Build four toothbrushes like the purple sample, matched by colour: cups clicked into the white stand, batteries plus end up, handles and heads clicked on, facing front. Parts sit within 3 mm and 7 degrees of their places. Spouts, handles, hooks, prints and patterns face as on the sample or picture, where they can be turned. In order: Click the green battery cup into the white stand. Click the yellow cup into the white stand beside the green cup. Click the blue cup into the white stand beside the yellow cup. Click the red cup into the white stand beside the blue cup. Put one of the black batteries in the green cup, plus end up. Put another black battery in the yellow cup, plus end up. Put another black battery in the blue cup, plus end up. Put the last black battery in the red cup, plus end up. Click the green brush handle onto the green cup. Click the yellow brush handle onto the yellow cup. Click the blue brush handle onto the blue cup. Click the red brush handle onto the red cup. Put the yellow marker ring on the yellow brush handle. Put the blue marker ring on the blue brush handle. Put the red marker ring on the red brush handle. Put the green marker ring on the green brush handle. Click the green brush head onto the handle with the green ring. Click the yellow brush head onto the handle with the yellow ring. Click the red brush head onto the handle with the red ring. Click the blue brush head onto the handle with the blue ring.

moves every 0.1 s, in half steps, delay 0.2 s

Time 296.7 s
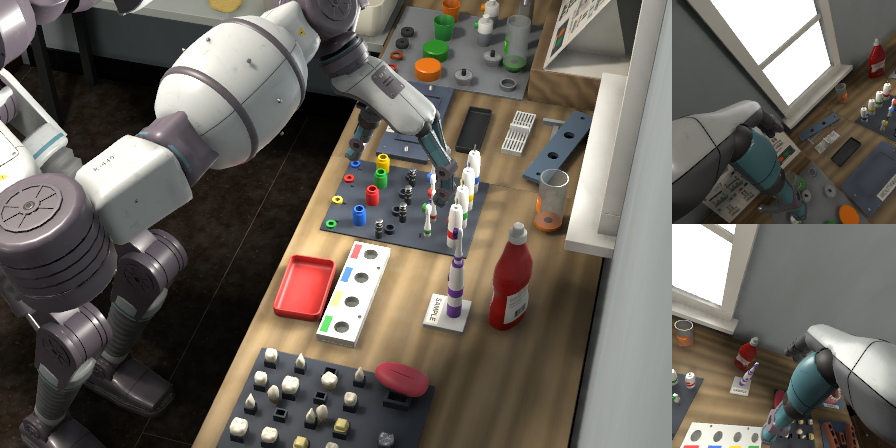C544 R511747538501600500584499446119t521486652i530630654m506630655e415711465 L553742688501600500416501554119t521513652i530370654m506370654e461762749

hold
Ri499500500m500498500
Ri497500500m500476498
Ri494500500m501446482
Ri493500499m502433454
Rm502451448
Rm502479463
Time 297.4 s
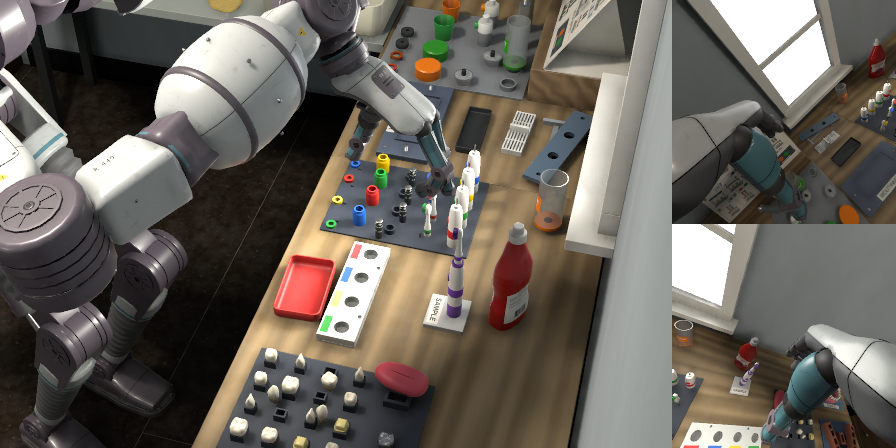C544 R511747538501600500584499446095t521486652i524628654m507576635e415711465 L553742688501600500416501554119t521513652i530370654m506370654e461762749

hold
Rm501498492
Ri499499500m500499494
R499500506500498500500t500503501i499496500
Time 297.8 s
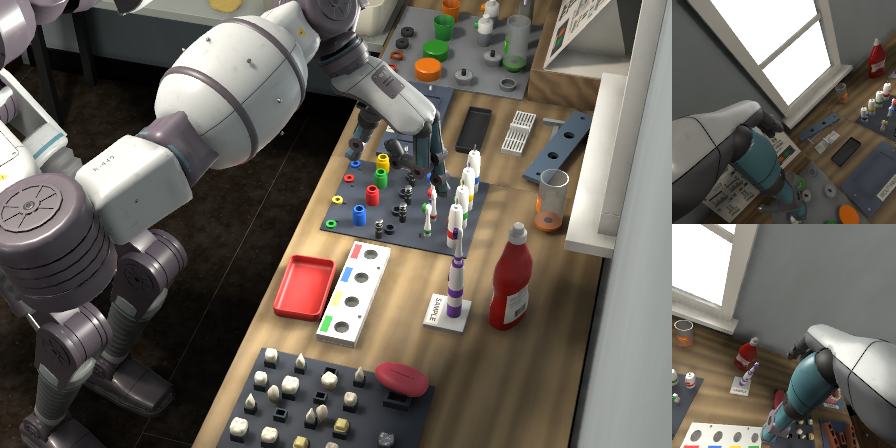C544 R511747538501600500584499446083t521486652i522625654m509555598e415711465 L553742688501600500416501554119t521513652i530370654m506370654e461762749

R499502516500494500500t500507501i500493500
R498510531500490500500t500510501i500493499
R498520544500486500500t500511501i500493499
R496532555500482500500t500510500i500493499
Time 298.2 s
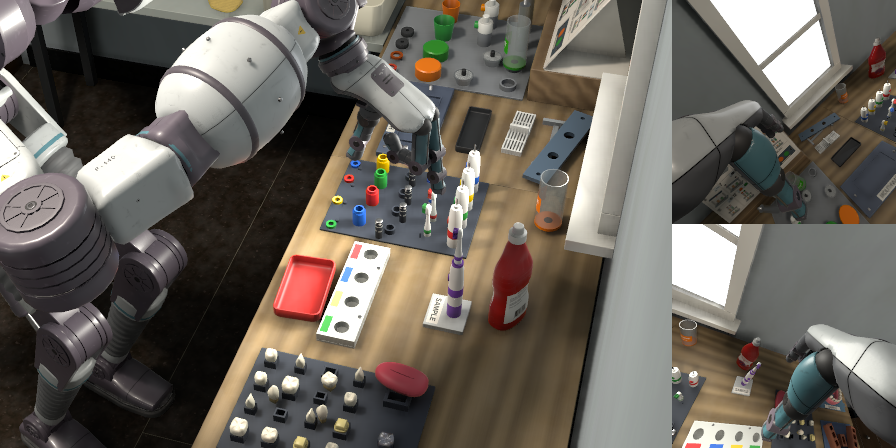C544 R511748543501600500587499450069t522495653i522615655m508554593e416711465 L553742688501600500416501554119t521513652i530370654m506370654e461762749

R496540565500476500500t500510500i500492500
R496546571500474500500t500511500i500490500e523520518
R497548572500474500500t500511500i500489500
R495548574502474499500t500511500i500489500
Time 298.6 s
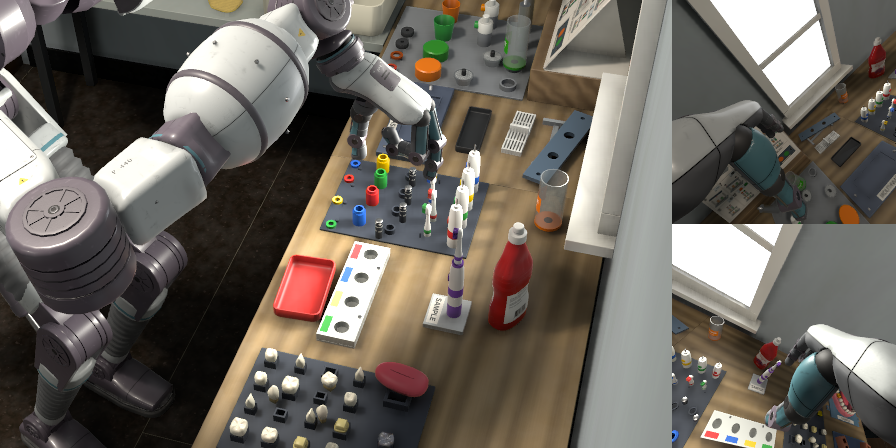C544 R510756556501600499594499465051t522508653i521604655m508554593e421716469 L553742687501600500416501554119t521513652i530370654m506370654e461762749

R494552572503474500500t500510500i500489500
R496550571501474502500t500510500i501489500
R496550571501474502500t500509500i501489500e527526522
R497548572502474499500t500510500i501495500e526524525
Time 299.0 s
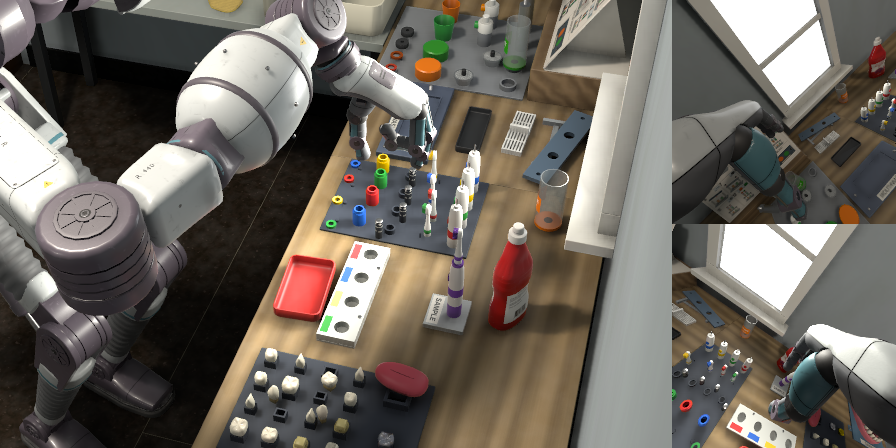C544 R510766569500600500598500481034t522519653i522592655m508554593e426722473 L553742687501600500416501554119t521513652i530370654m506370654e461762749

R496548571502474499500t500510500i500496500e526528528
R496548571500474500500t500506499i501491499m500500498e527530530
R496550571500474500500t500499500i500498500m500501500e527532530
R497550572502474499500t500501500e526532531
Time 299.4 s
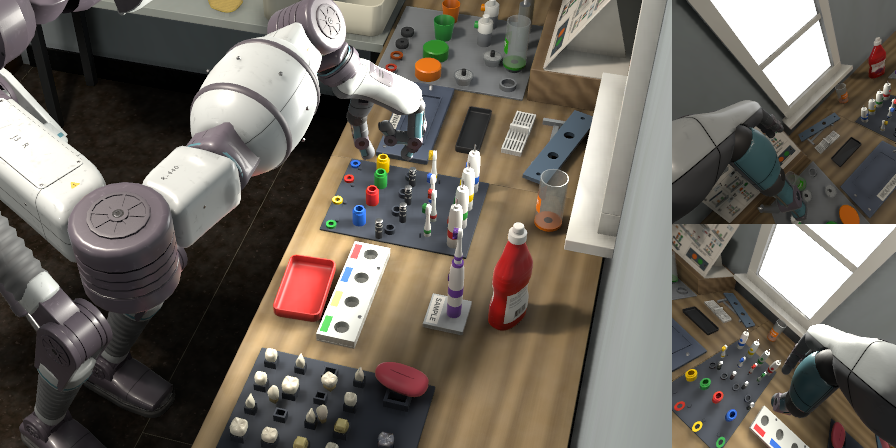C544 R509776584500600499600500500019t522530653i523584655m508554593e432727479 L553742688501600500416501554119t521513652i530370654m506370654e461762749

R496550571503474500500m500500501e524532532
R494550569503474500500e523530530
R496550568502474499500
R495554564500476500500
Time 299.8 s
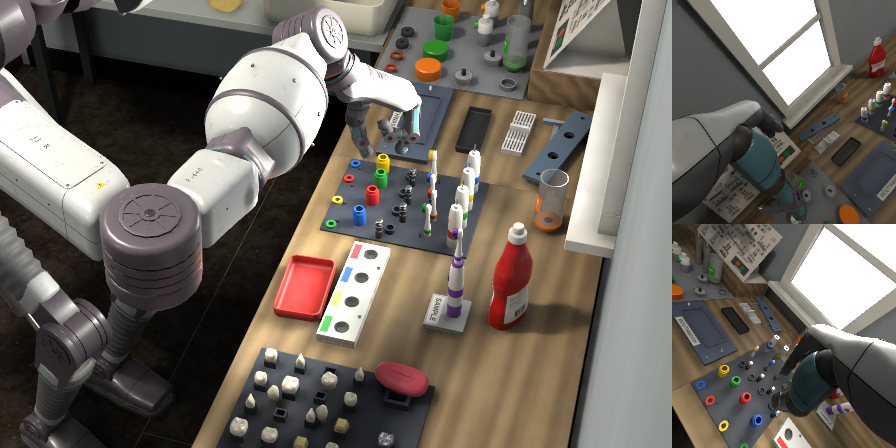C544 R508787601500600500598500521018t522530653i523584655m508554593e438733486 L553742688501600500416501554119t521513652i530370654m506370654e461762749

R496554558500476500500
R498550544502480499500
R497546530502484499500
R499536516503488500500e500516507
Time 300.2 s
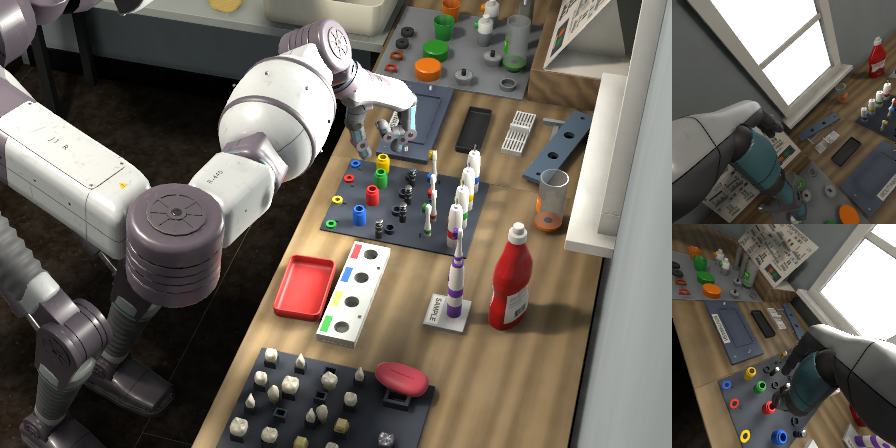C544 R507797611500600499594500535018t522531653i523584655m508554593e442740493 L553742688501600500416501554119t521513652i530370654m506370654e461762749

R499528508
R501516502500498500500
R500508500
hold
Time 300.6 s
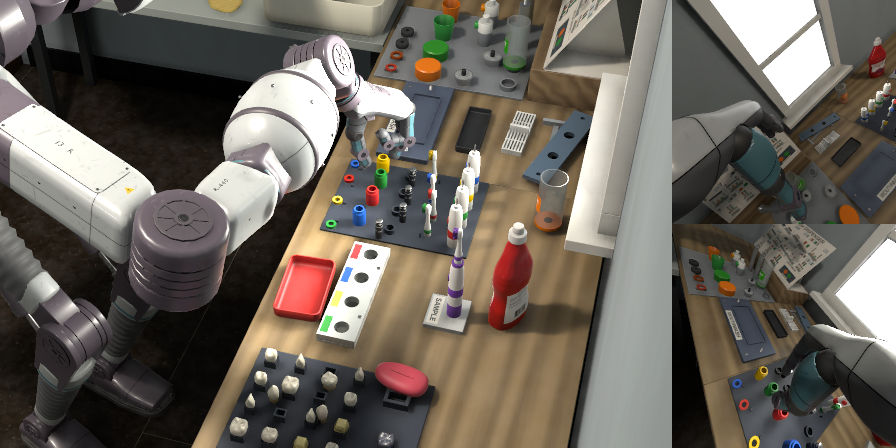C544 R507803613500600500592500540018t522531653i523584655m508554593e442743494 L553742688501600500416501554119t521513652i530370654m506370654e461762749

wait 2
R500502500
R500506500
R500510500
R500510500
R500512500
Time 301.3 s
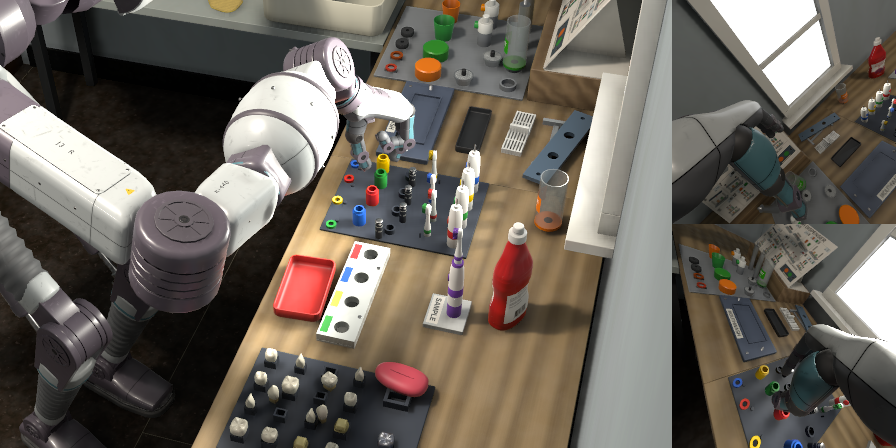C544 R507804613500600500592500540018t522531653i523584655m508554593e442744494 L553742688501600500416501554119t521513652i530370654m506370654e461762749

R500512500
R500512500
R500512500
R500512500
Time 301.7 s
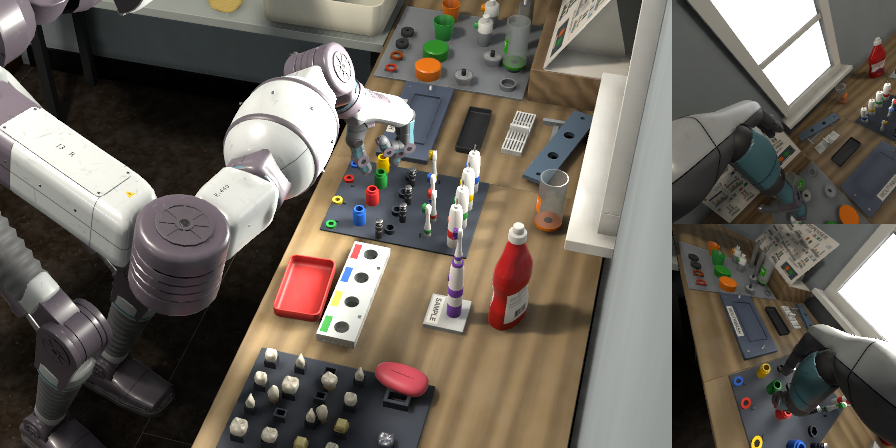C544 R508807613500600500592500540018t522531653i523584655m508554593e442746494 L553742688501600500416501554119t521513652i530370654m506370654e461762749

R500512500
R500510500
R500510500
R500510500
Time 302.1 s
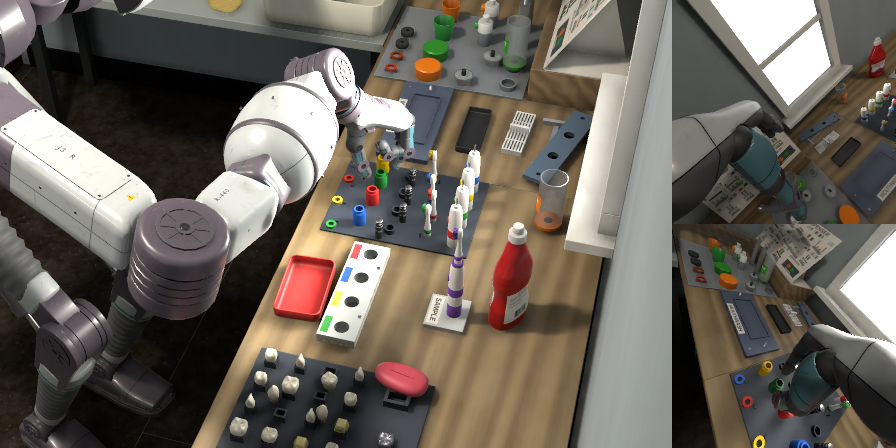C544 R507809613500600500592500540018t522531653i523584655m508554593e441747494 L553742688501600500416501554119t521513652i530370654m506370654e461762749

R500512500
R500510500
R500506500
hold
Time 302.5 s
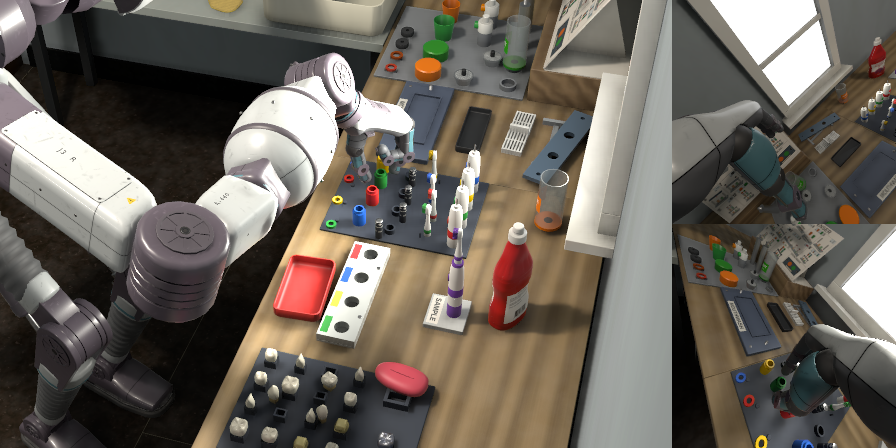C544 R507811613500600500592500540018t522531653i523584655m508554593e441749495 L553742688501600500416501554119t521513652i530370654m506370654e461762749

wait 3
Rt500503500i500498500
Rt499506500i500495500
hold
Rt500505500i501495500
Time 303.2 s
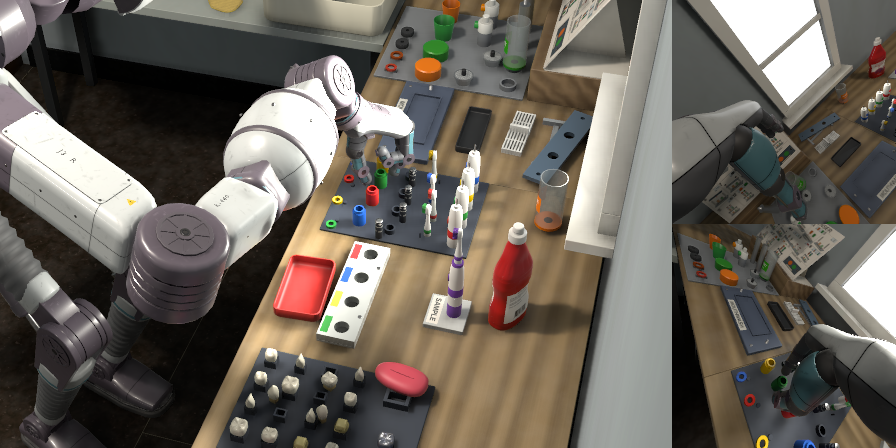C544 R508812613500600500592500540015t522533653i523583655m508554593e441749495 L553742688501600500416501554119t521513652i530370654m506370654e461762749

Rt500505500i500495500
Rt500505500i500495500
Rt500502500i500498500
R500502500t501506498i501494498m500500499
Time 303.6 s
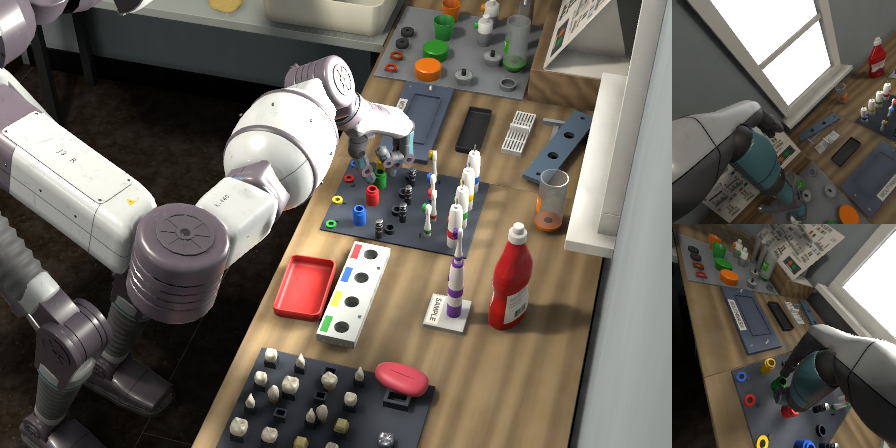C544 R508812613500600500592500540007t521538654i523577655m508554593e441749495 L553742688501600500416501554119t521513652i530370654m506370654e461762749

Rt501513496i502487496m500499496
Rt502517494i503483494
Rm500500496
Rt502517495i503483495m500500496
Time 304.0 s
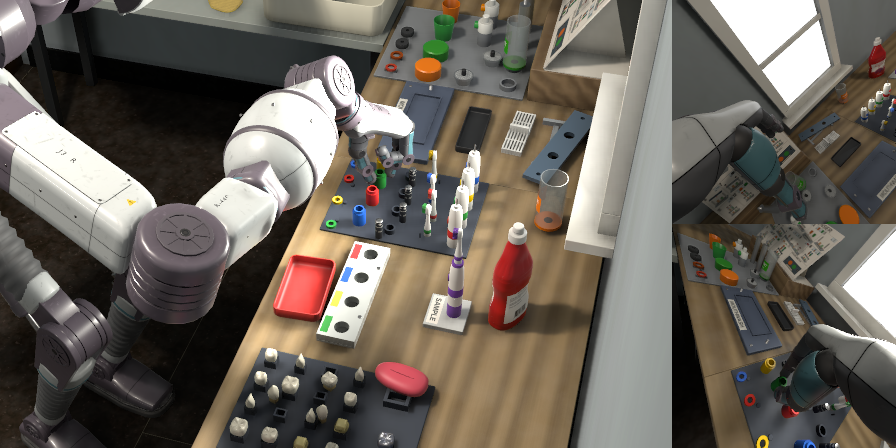C544 R507812613500600500592500540004t521540653i524576655m509553589e441749495 L553742688501600500416501554119t521513652i530370654m506370654e461762749

Rm500500496
Rm500500496
hold
R500496500m500500496
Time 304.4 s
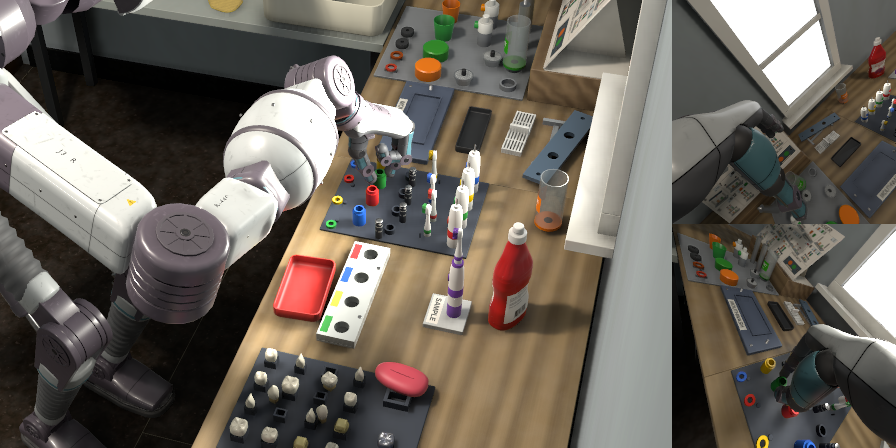C544 R508812613500600500592500540004t521540653i524576655m509554585e441749495 L553742688501600500416501554119t521513652i530370654m506370654e461762749

R502484499e502484496
R499466496t503517495m500500496e501474492
R498442487e499464486
R494430472m500501498e490454470
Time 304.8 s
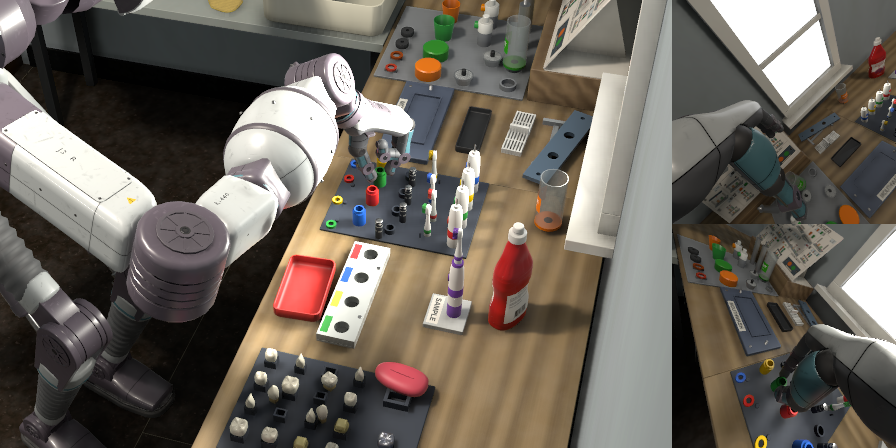C544 R507807613500600500592500540004t521540653i524575655m509554580e441746494 L553742688501600500416501554119t521513652i530370654m506370654e461762749

R491434444e473452450
R486448418e453456430
R482472403
R480490397
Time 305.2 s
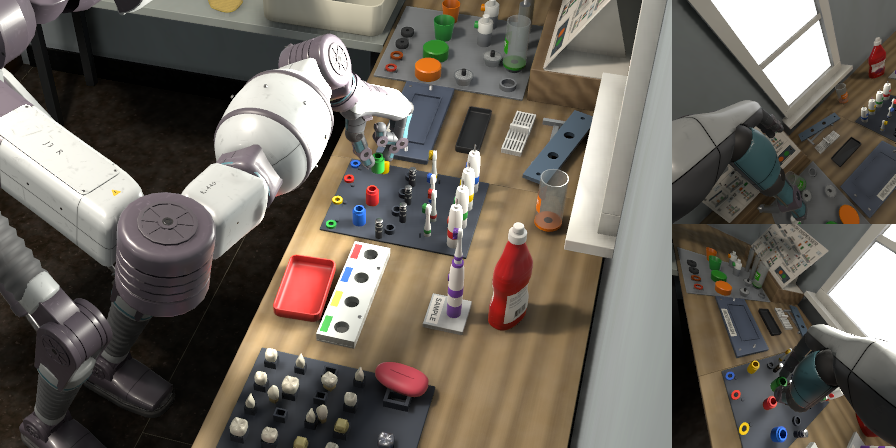C544 R506796603500600500592500540005t521540653i524575655m509555579e436737485 L553742688501600500416501554119t521513652i530370654m506370654e461762749

R482502396e423492428
R481506394e420488430
R482508396500500503500e419490436
R479510396e417492440
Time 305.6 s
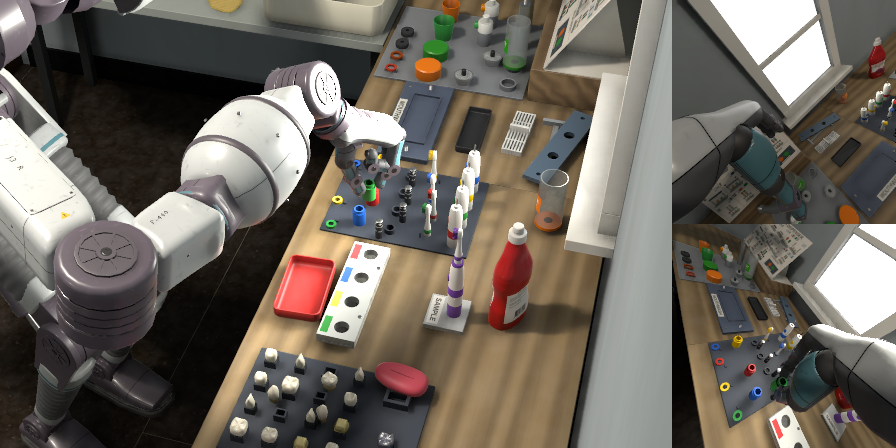C544 R502795581501600500592500540005t521540653i524575655m509555579e420735469 L553742688501600500416501554119t521513652i530370654m506370654e461762749

R481508394e416490445
R481510394e413490448
R482508396e416488455
R480510397e417490460
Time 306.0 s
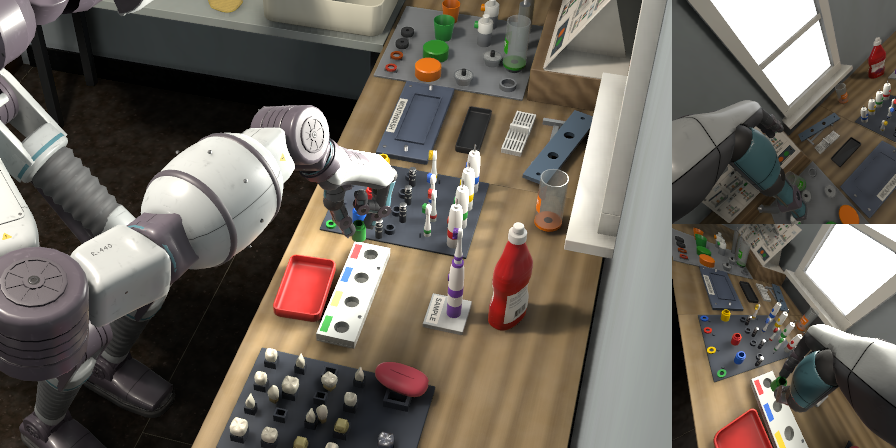C544 R497797556500600500592500540005t521540653i524575655m509555579e403734458 L553742688501600500416501554119t521513652i530370654m506370654e461762749

R480514400e418492464
R482520406500500503500e430496473
R486528421e443500480
R490534440
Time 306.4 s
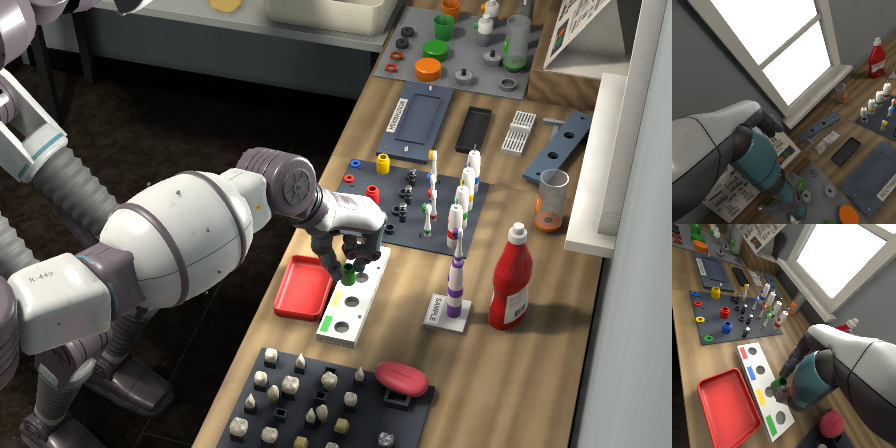C544 R493800536499600499592501540005t521540653i524575655m509555579e386732450 L553742687501600500416501554119t521513652i530370654m506370654e461762749

R495532466
R496528485t504517495m500501499
R500516497
R500506500
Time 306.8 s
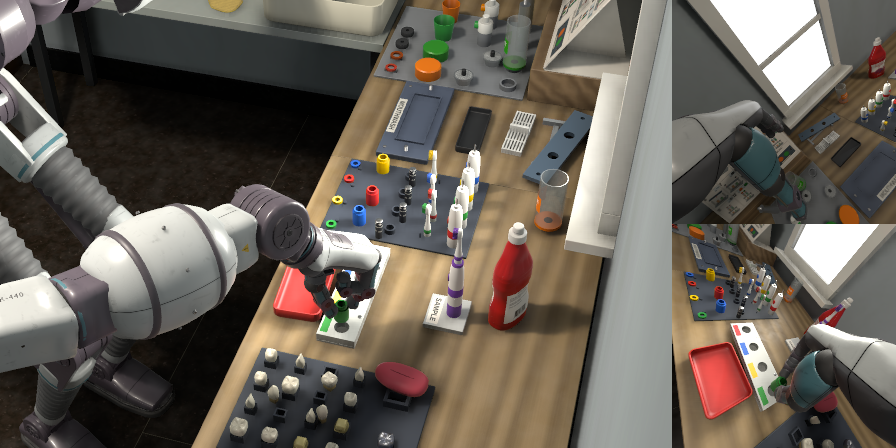C544 R492806530498600499592502540005t521540653i524575655m509555579e380734449 L553742688501600500416501554119t521513652i530370654m506370654e461762749

hold
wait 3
R502504499
R502508499
R500510497498500501500
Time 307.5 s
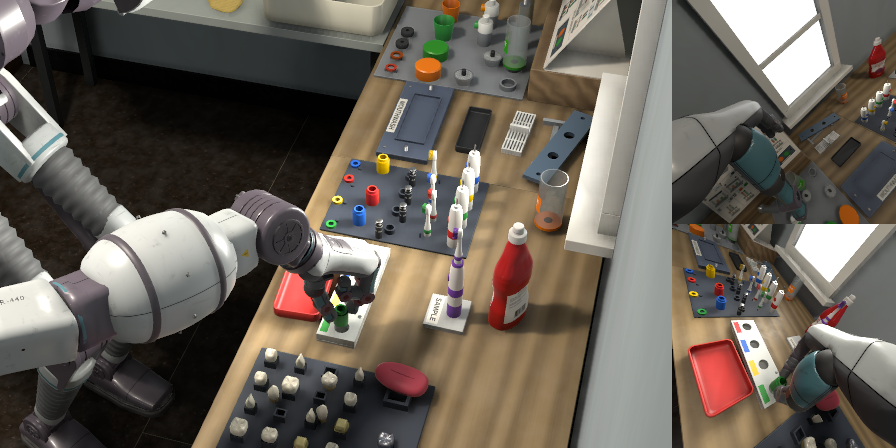C544 R492807530499600499592502540005t522540653i524575655m509556578e380735449 L553742688501600500416501554119t521513652i530370654m506370654e461762749

R500510500
R500510500
R500510500
R500508500
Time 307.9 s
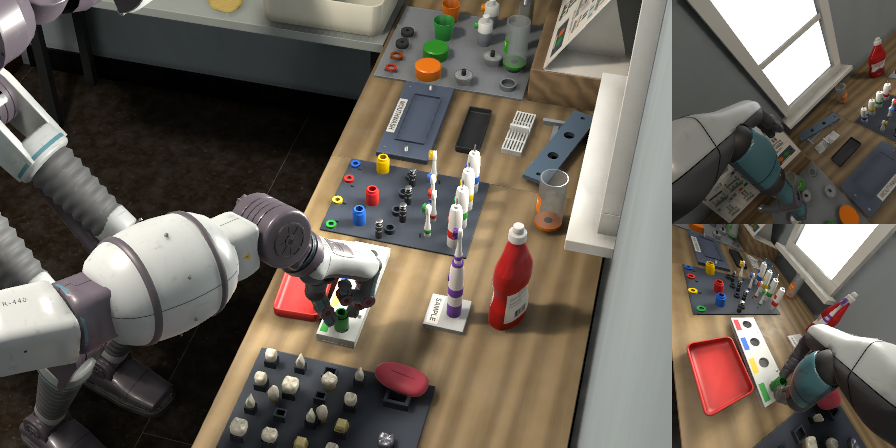C544 R492809530498600499592502540005t522540653i524575655m509556578e380736449 L553742688501600500416501554119t521513652i530370654m506370654e461762749

R500512500
R500500500
hold
hold
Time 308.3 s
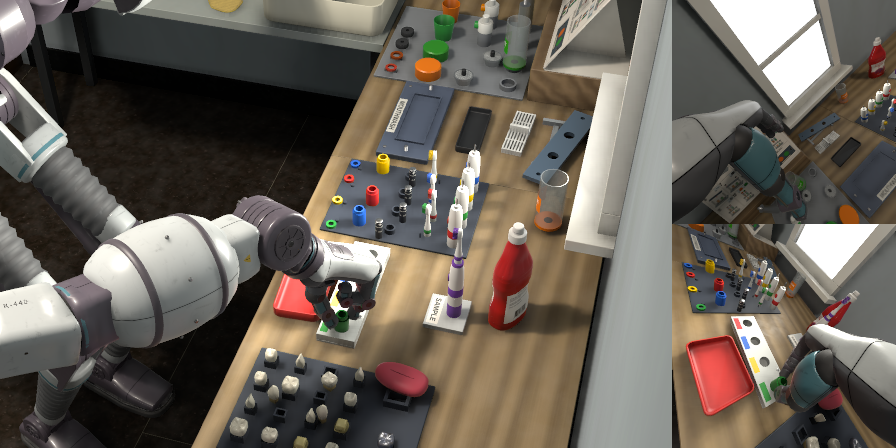C544 R492810529498600499592502540005t522540653i524575655m509556578e380736449 L553742688501600500416501554119t521513652i530370654m506370654e461762749

hold
hold
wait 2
R498500501500500497500
R498500501499500496500
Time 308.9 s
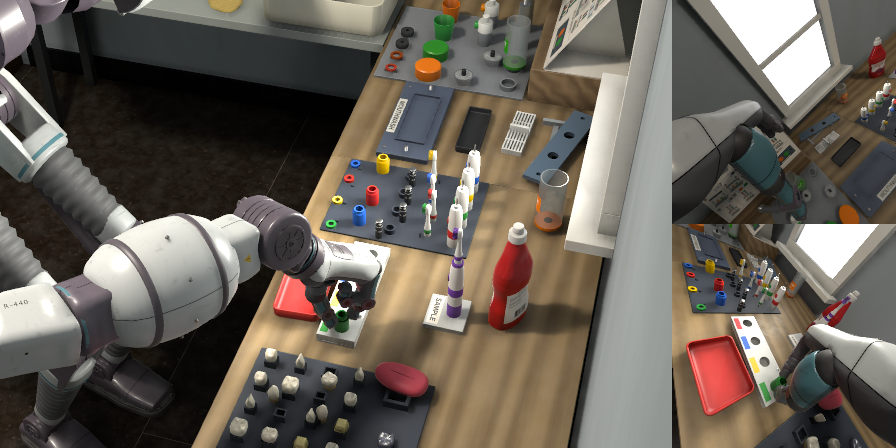C544 R492809529498600499592502540005t522540653i524575655m509556578e380736449 L553742688501600500416501554119t521513652i530370654m506370654e461762749

R500502500499500496500
R500506500
R500510500
R500510500
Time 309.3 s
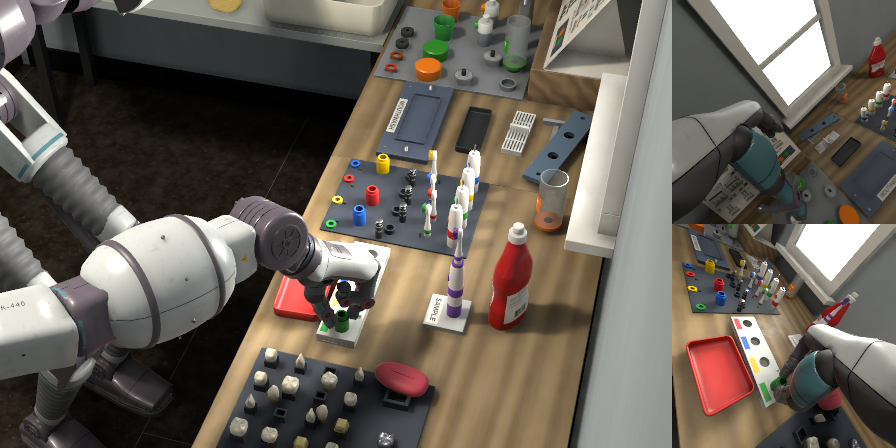C544 R492809529501600498592500540005t522540653i524575655m509556578e379737449 L553742688501600500416501554119t521513652i530370654m506370654e461762749

R500508500
hold
hold
hold
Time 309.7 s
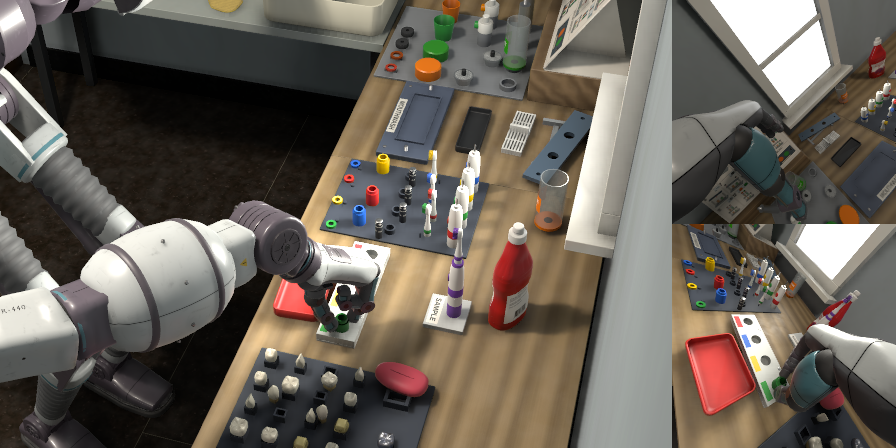C544 R492811529501600498592500540005t522540653i524575655m509556578e379738449 L553742688501600500416501554119t521513652i530370654m506370654e461762749

hold
Rt502512497i501488496
Rt500504499i500497499
Rt500499500i500501500
hold
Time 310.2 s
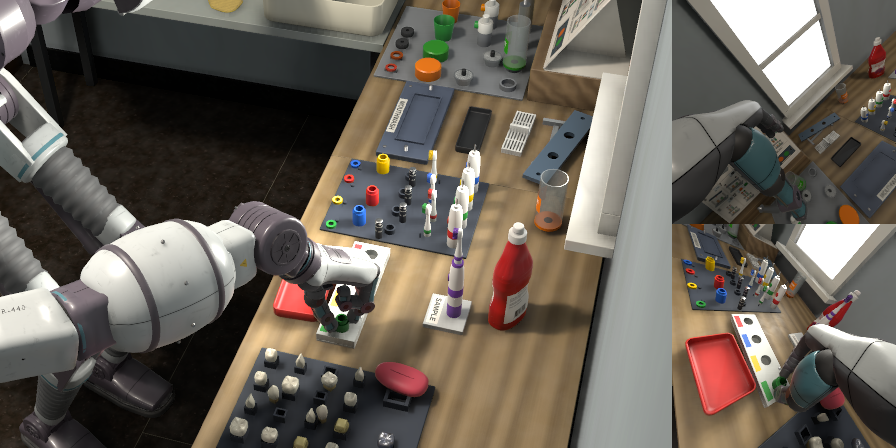C544 R492811529501600498592500540007t522539653i524576655m509556578e379738449 L553742688501600500416501554119t521513652i530370654m506370654e461762749

Rt500499500
Ri500501500
Rt501497500i500503500
Rt500493500i499508500m500500502
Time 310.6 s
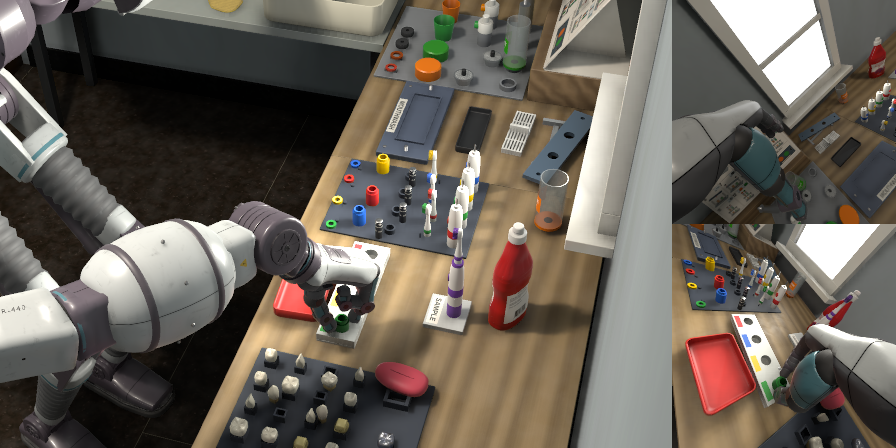C544 R492811529501600498592500540009t522537653i524578655m509556578e379738449 L553742688501600500416501554119t521513652i530370654m506370654e461762749

Rt500493500m500499507
Rt500496500i499504500
Rt500499500m500500507
Rm500500508
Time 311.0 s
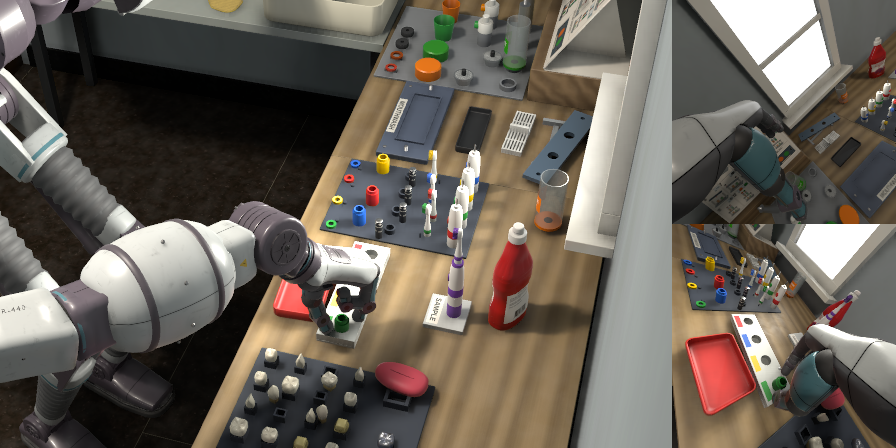C544 R492811529501600498592500540018t522531653i523585655m509555585e379738449 L553742688501600500416501554119t521513652i530370654m506370654e461762749

R500498500
R500490500m500499504
R500480500m500500502
R499474498
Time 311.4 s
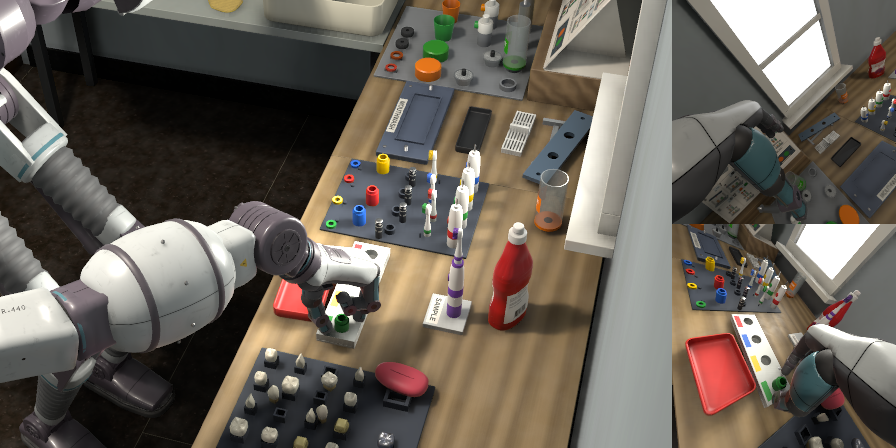C544 R492811529501600498592500540018t522531653i523585655m509554591e379738449 L553742688501600500416501554119t521513652i530370654m506370654e461762749

R493474498
R481480492
R472490489
R469498486e468490491
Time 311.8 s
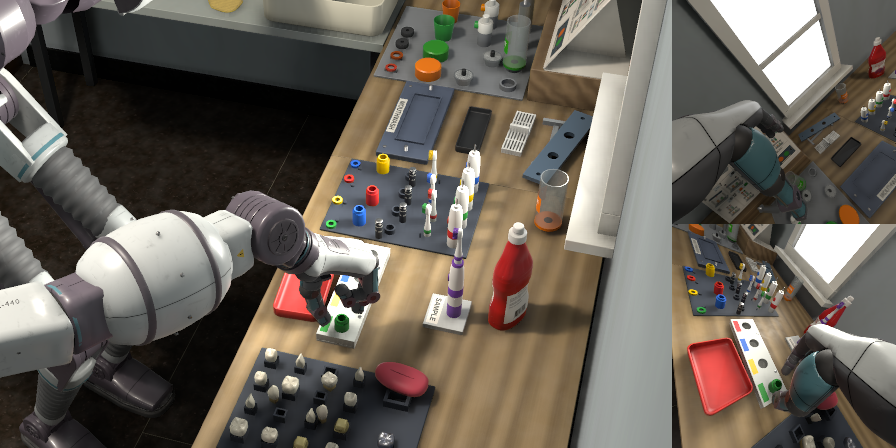C544 R490805528501600498592500540018t522531653i523585655m509554592e377735448 L553742688501600500416501554119t521513652i530370654m506370654e461762749

R474504489
R485508494
R494512499
R500512500
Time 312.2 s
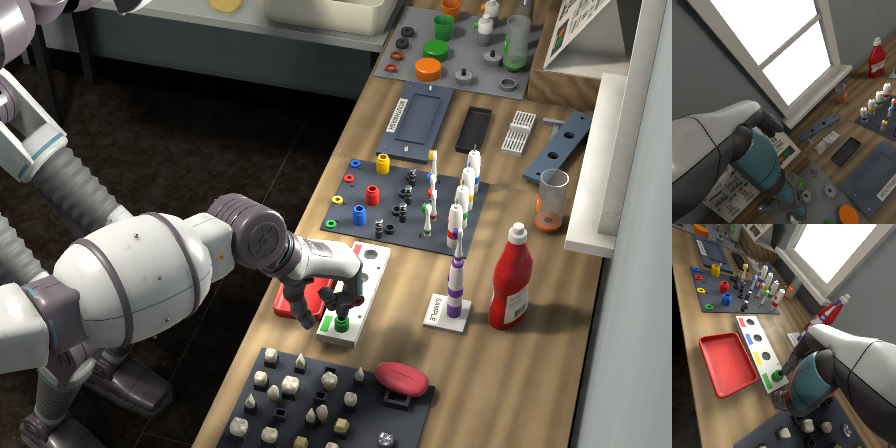C544 R485806527501600498592500540018t522531653i523585655m509554592e371734447 L553742688501600500416501554119t521513652i530370654m506370654e461762749

R500514500
R500516500
R498520501
R498524501
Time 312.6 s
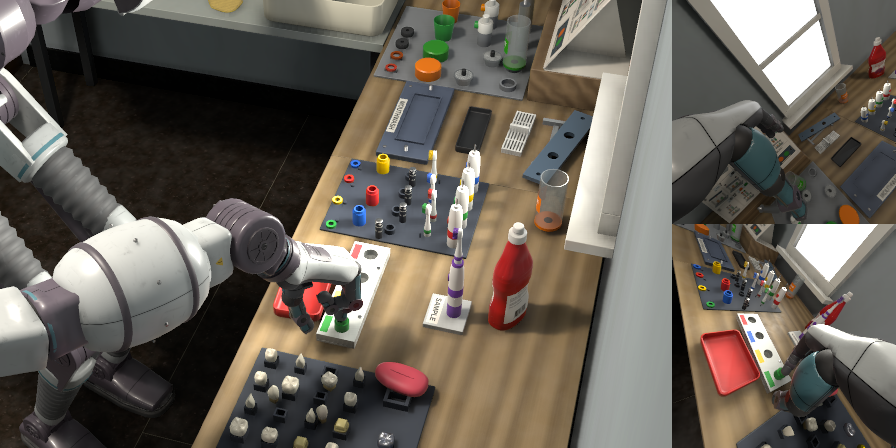C544 R485808527501600498592500540018t522531653i523584655m509554592e371736447 L553742688501600500416501554119t521513652i530370654m506370654e461762749

R499528498i500502500
R496534498
R496538498i499504501
R496538498
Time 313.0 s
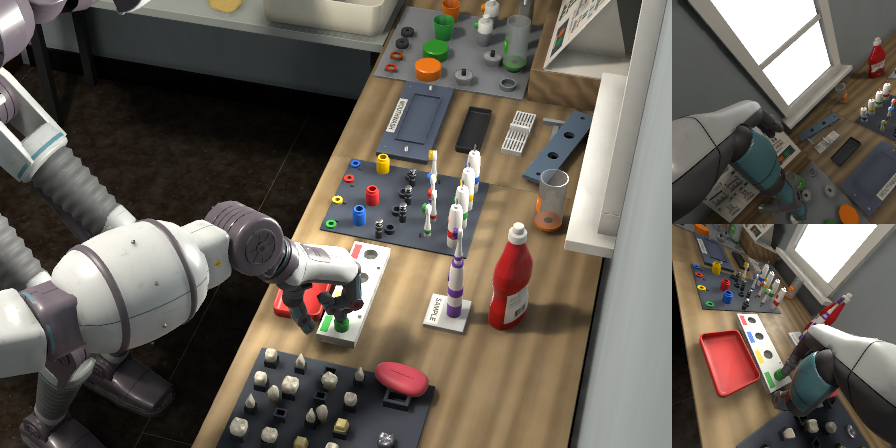C544 R486808527503600499592497540017t522531653i523582653m509554593e371737447 L552742688501600500416501554119t521513652i530370654m506370654e461762749

Ri499505502
Ri499506502
Ri499507502
R495534496i499508503
R495524496i499509503
R495512496
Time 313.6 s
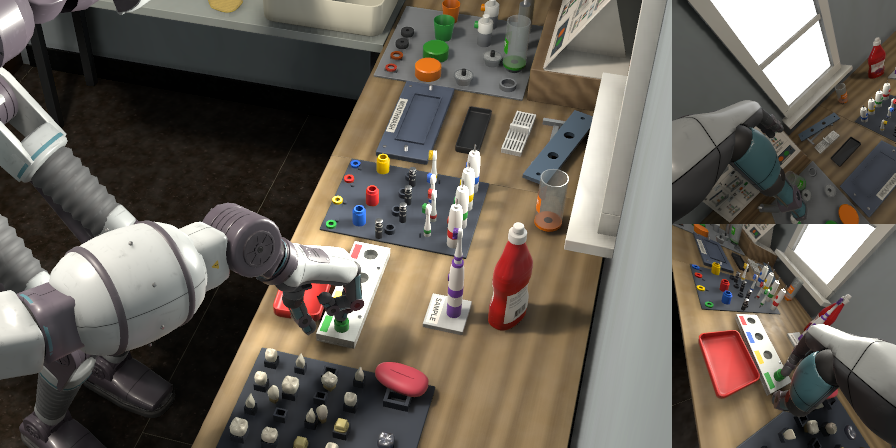C544 R486808527505600499592496540017t522531653i523582653m509554593e370737447 L552742688501600500416501554119t521513652i530370654m506370654e461762749

R498500497i499509502
R500488500e513480500
R505480506
R506476518i500499499
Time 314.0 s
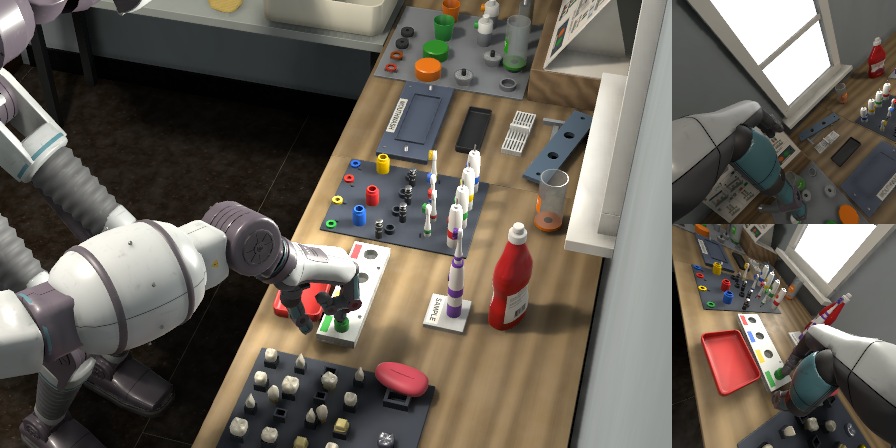C544 R485807527502600499592499540020t522531653i522588656m509554593e371736447 L553742688501600500416501554119t521513652i530370654m506370654e461762749

R510474547i501495499
R518474574i501495499
R525480596i500496499e584504525
R528488607e594506532
